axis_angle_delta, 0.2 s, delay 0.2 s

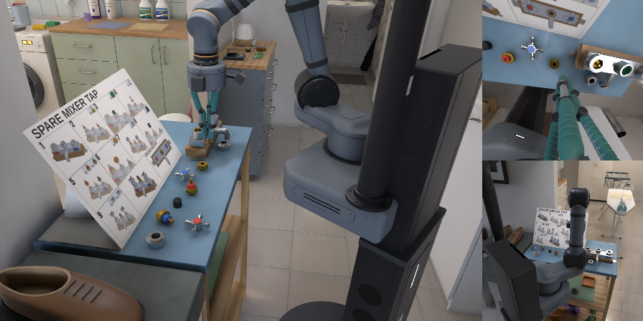R 423 154 105, 0 0 -100, 100 -5 0, 8. Base. Camera -286 796 563, 58 -64 -50, -73 -68 2

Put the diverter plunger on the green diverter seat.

position: 7.9 -6.2 2.1; rotation: -0.64 -0.77 -0.07 0.5; gripper: 0.0
base: 0.0 0.0 0.0
